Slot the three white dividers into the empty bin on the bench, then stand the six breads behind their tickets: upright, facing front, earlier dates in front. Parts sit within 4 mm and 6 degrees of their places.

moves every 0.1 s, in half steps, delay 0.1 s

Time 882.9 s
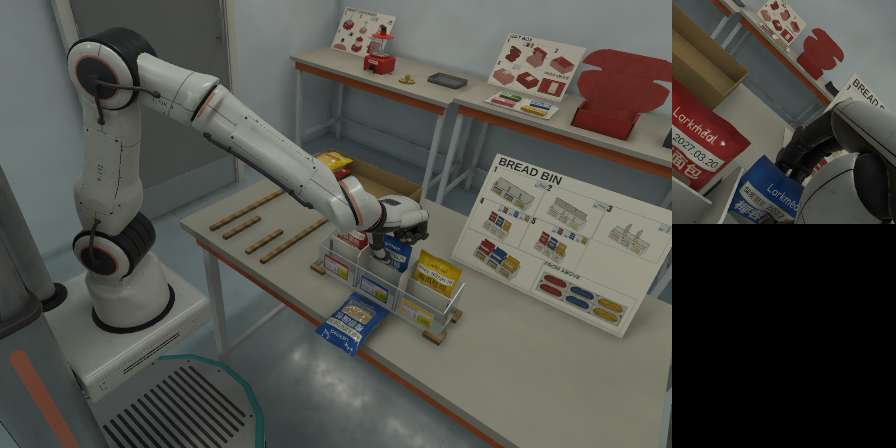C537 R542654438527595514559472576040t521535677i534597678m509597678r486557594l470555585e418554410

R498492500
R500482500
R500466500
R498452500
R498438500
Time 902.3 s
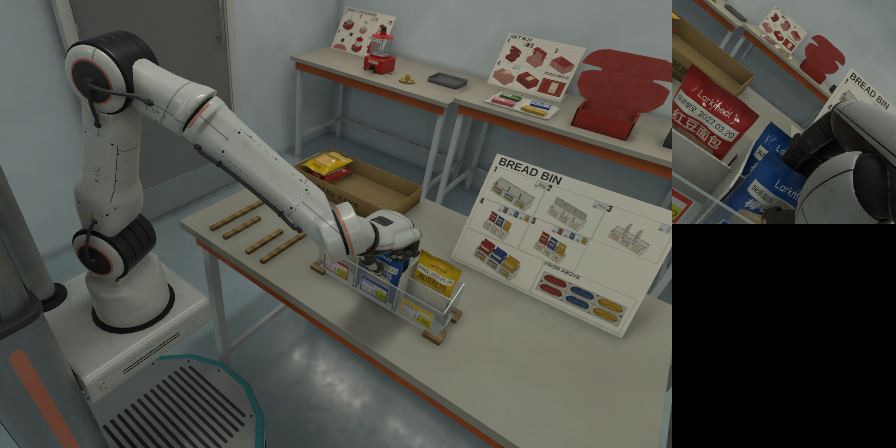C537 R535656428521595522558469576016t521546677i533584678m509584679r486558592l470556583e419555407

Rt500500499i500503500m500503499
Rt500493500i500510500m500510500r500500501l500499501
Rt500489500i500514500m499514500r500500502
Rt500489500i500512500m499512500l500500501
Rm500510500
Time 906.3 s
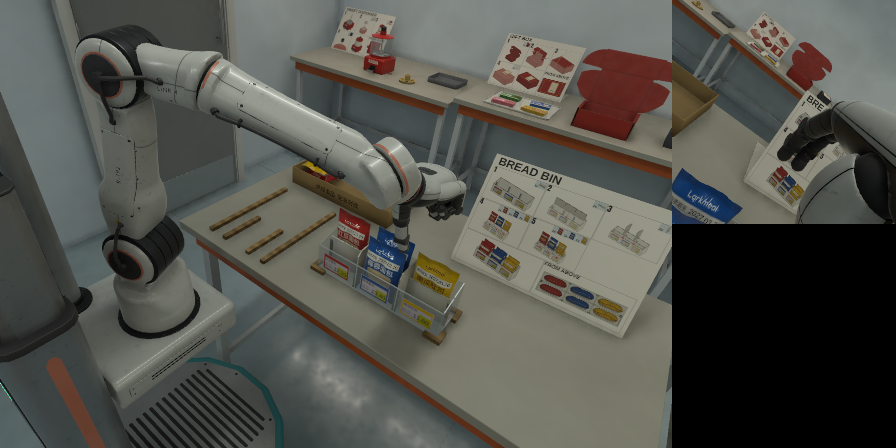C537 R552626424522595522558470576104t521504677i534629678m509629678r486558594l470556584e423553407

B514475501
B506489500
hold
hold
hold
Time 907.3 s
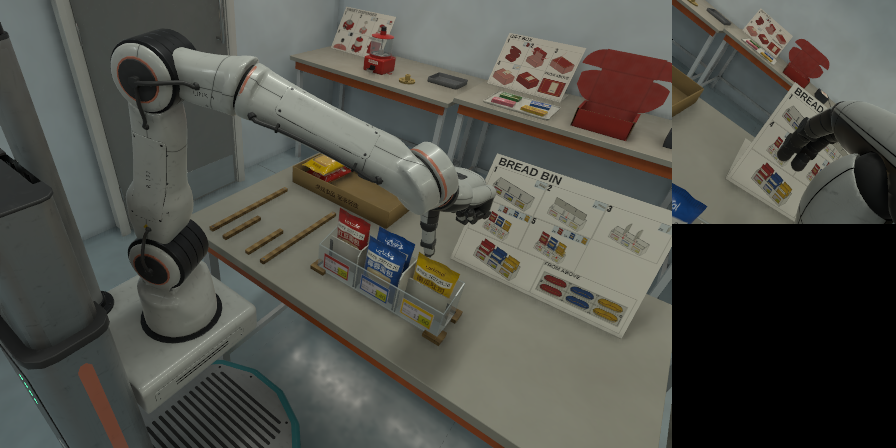C537 R562626423521595522558470576104t521504677i534629678m509629678r486558594l470556584e436553405

R479460568496510520500
R473450584495512526500
R470448591493514525500
R468452593493514525500
R467458597493516525500
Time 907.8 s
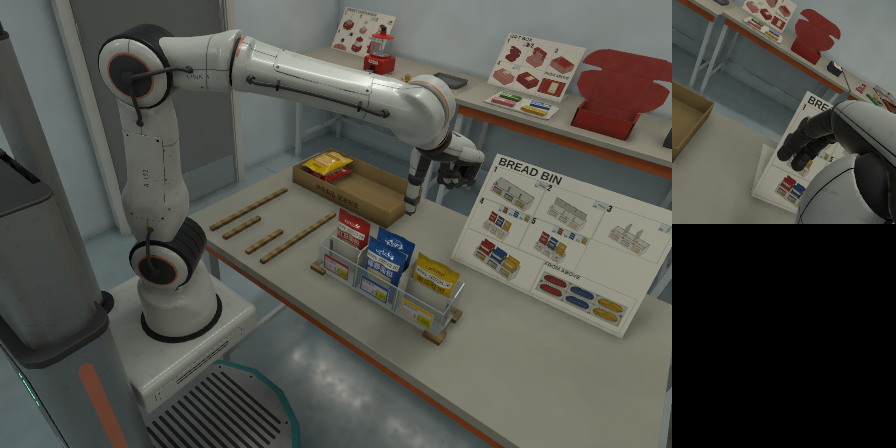C537 R554615443502599515571488570104t521504677i534629678m509629678r486558594l470556584e431552408

R467468597493518523500
R465476599492520519500
R463484601490522517500
R463492601486524517500
R463500603486526515500
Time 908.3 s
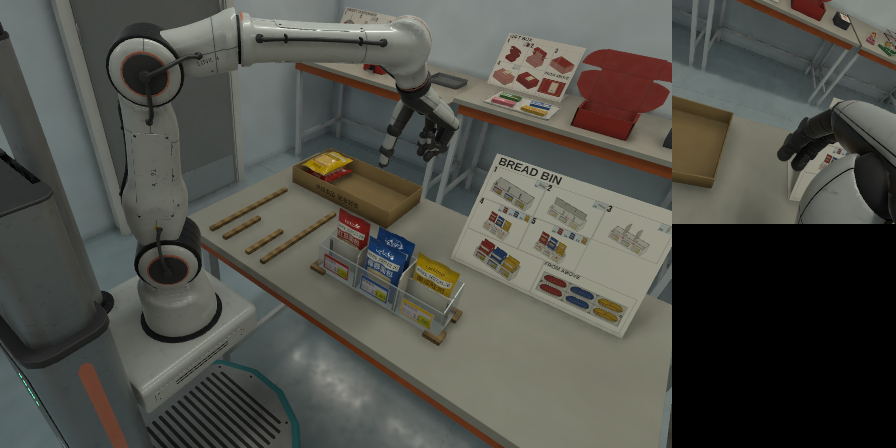C537 R543609469485599507584509554104t521504677i534629678m509629678r486558594l470556584e431552410

R463504603487526513500
R463508601487526511500
R463512603485528508500
R461516600485528504500
R459520600488528503500
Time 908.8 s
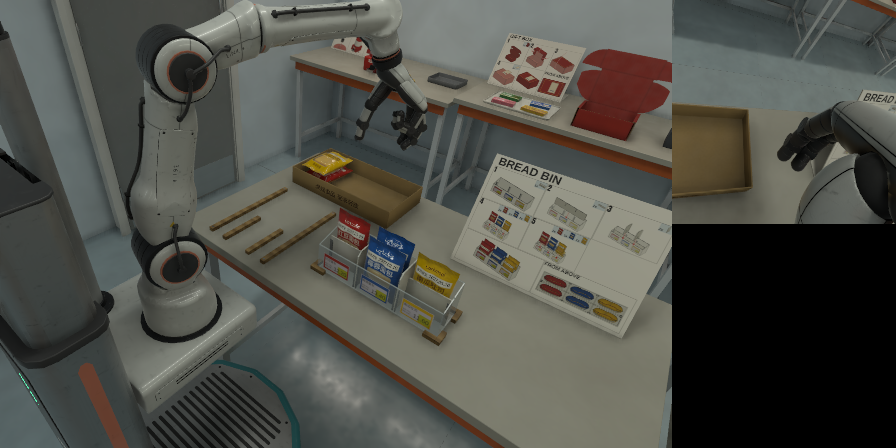C537 R533611496476597498593524528104t521504677i534629678m509629678r486558594l470556584e439553418

R459524598488530501500
R461528596488530499500
R461532596488530497500
R462536592490532497500
R460542590490532495500
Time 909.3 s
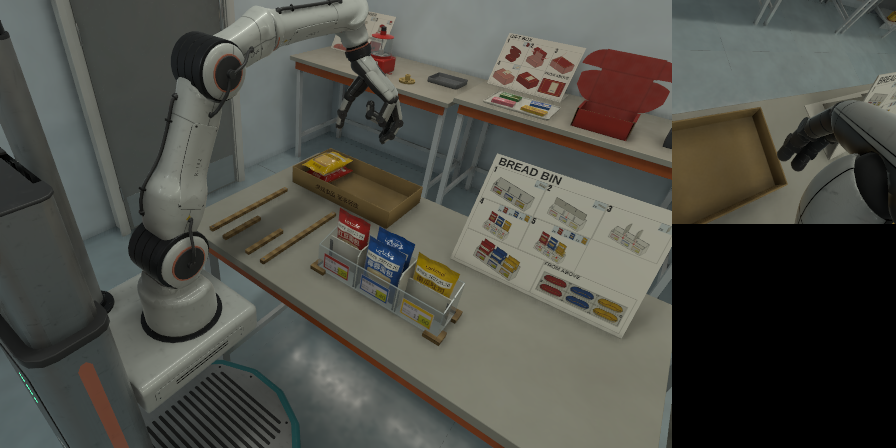C537 R522618523477597494597523496104t521504677i534629678m509629678r486558594l470556584e446559436

R463546585493530493500
R463552583495530491500
R465556579497530490500
R465562579499532488500
R466566575501532486500
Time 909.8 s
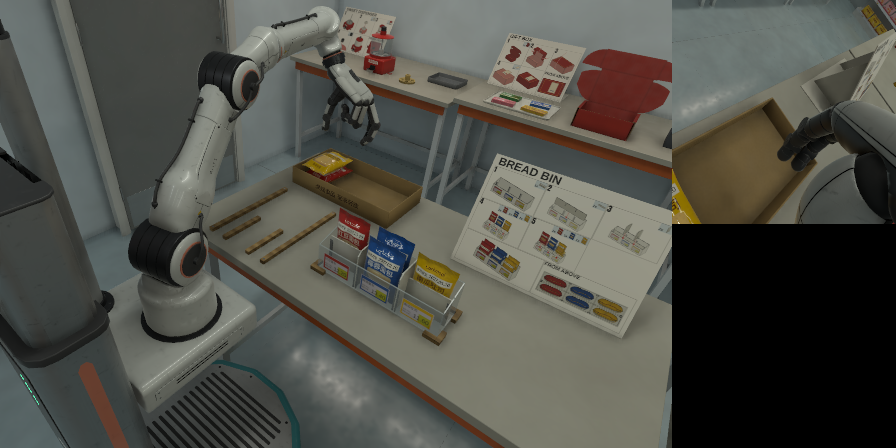C537 R512632546485599495593513466104t521504677i534629678m509629678r486558594l470556584e449572460

R468570571501530486500
R471564563501526486500
R476556556501524488500
R481544544503520490500
R487534531503512494500
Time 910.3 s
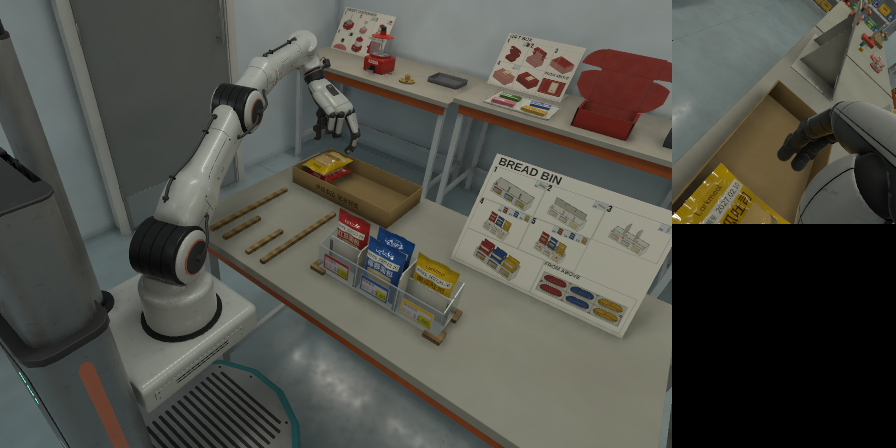C537 R505648565498600499581501442104t521504677i534629678m509629678r486558594l470556584e448594481

R494516515502506498500
R498506504500502500500
R500500498500500500500
hold
hold
hold
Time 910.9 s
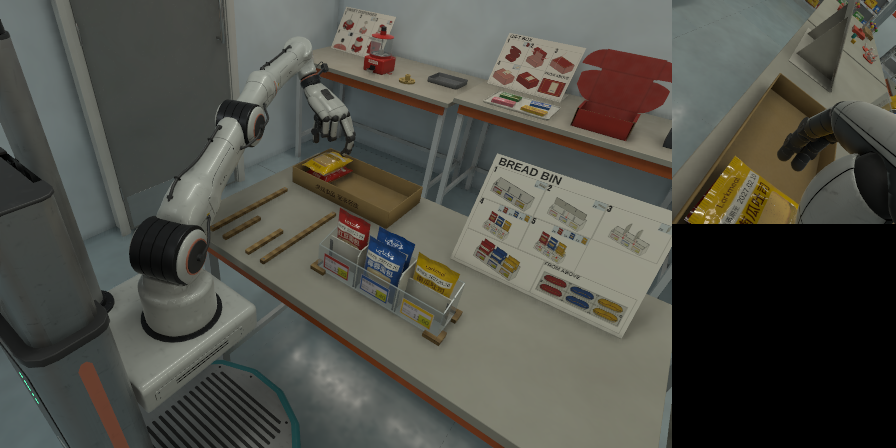C537 R503652569500600500579500438104t521504677i534629678m509629678r486558594l470556584e447606487

hold
R503496492
hold
hold
hold
R510506485500502500500
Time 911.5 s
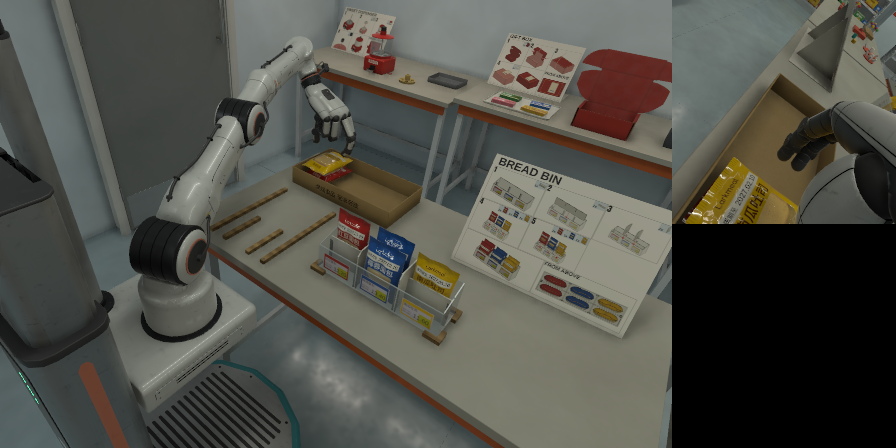C537 R504652568500600500579500438104t521504677i534629678m509629678r486558594l470556584e447605486

R523516472
R535528459502504500500
R537538456502506500500
R526540467
R510534485
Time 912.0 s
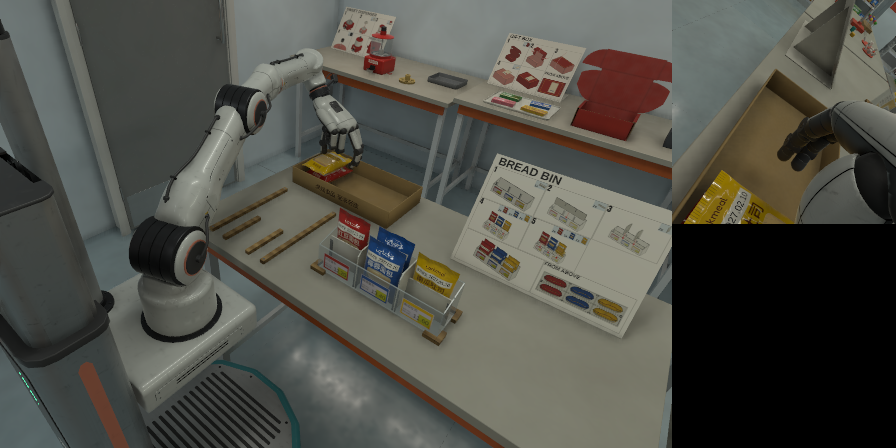C537 R511660560500600500577500436104t521504677i534629678m509629678r486558594l470556584e450595480

R511518487
R520506480
R527500475t501502500
R525500476
R518498484t501505500
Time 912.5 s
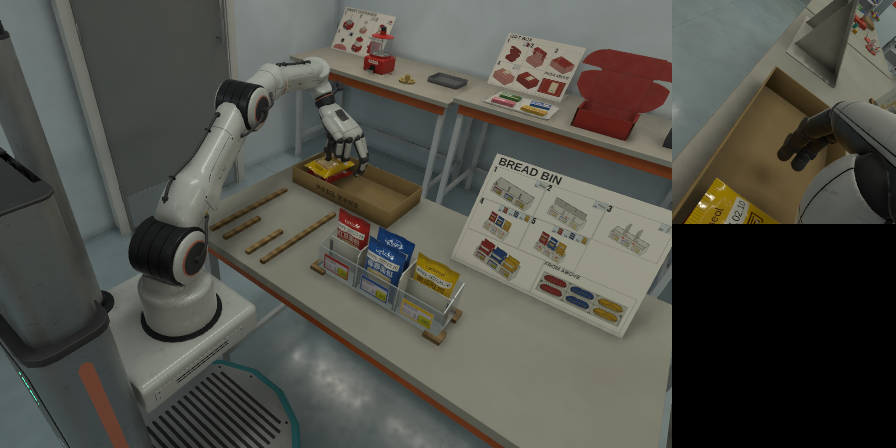C537 R516663556499600501577501436108t521500676i534629678m509629678r486558594l470556584e451591477

R509496489t501506500
R502482496t501507500
R494472503
R470480521t501505500
R448496539t500500501
